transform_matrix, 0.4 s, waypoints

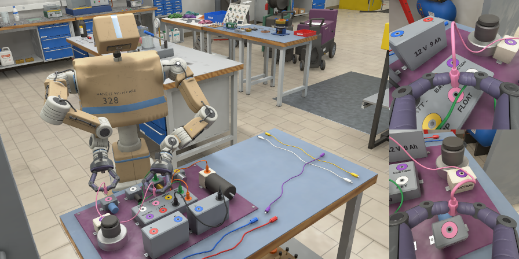R 505 -147 92, 87 -1 -50, -1 -100 0, 7, tips 0 -14 130, 0 10 130. L 587 34 93, 78 -46 -41, -51 -86 -1, 6, tips 0 12 129, 0 -10 130. Base. Camera 1706 -95 906, -87 23 -44, 28 96 -4
right matrix: 0.499 -0.014 0.866 0.505 -0.008 -1.000 -0.012 -0.147 0.866 -0.001 -0.499 0.092; gripper: 0.007; thumb: 0.000 -0.014 0.130; index: 0.000 0.010 0.130
left matrix: 0.350 -0.512 0.785 0.587 -0.217 -0.859 -0.463 0.034 0.911 -0.008 -0.412 0.093; gripper: 0.006; thumb: 0.000 0.012 0.129; index: 0.000 -0.010 0.130
base: 0.000 0.000 0.000

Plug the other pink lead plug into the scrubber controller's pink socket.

right matrix: 0.499 -0.014 0.866 0.500 -0.008 -1.000 -0.012 -0.145 0.866 -0.001 -0.500 0.086; gripper: 0.000; thumb: 0.000 -0.003 0.125; index: 0.000 -0.008 0.116
left matrix: 0.350 -0.512 0.785 0.587 -0.216 -0.859 -0.464 0.034 0.911 -0.007 -0.412 0.087; gripper: 0.000; thumb: 0.000 -0.010 0.112; index: 0.000 0.024 0.099
